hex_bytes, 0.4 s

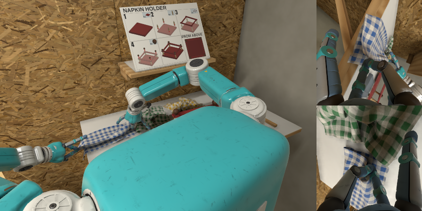R -152 564 821, -19 90 38, -11 37 -92, 0, tips 0 1 121, 83 0 119, 0 6 128, -75 0 122. L -387 567 660, 43 49 76, -58 -49 65, 0, tips 0 0 123, 76 0 122, 0 -5 127, -83 0 119. Base. Camera 603, -2 49 87, 100 4 0

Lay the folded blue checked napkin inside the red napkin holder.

81581C8247BF8107E9FFF8008008008008008008008008008008008008287C980F800800800FFF800800800800800800800800800800800800800800800
